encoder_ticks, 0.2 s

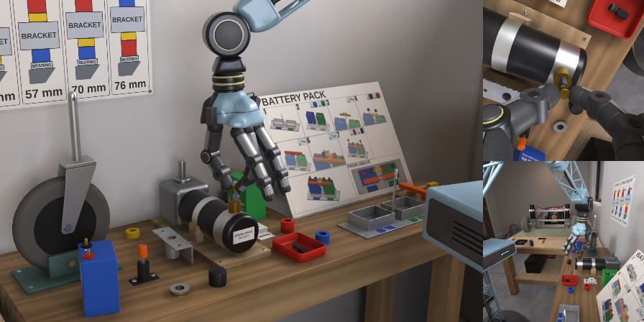R joints 2 47 59 107 -46 58 -136, 534 396 919, -5 -4 -100, -83 -56 6, 8, tips 0 -16 176, 30 95 176, 0 15 178, -30 99 175. Torso joints 467. Camera -509 786 1286, 89 -35 -28, -36 -93 1
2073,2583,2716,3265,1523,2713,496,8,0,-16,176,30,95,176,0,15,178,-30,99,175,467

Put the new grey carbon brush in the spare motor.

2070,2587,2712,3267,1519,2708,499,0,0,-10,173,30,95,177,0,6,174,-30,99,175,467
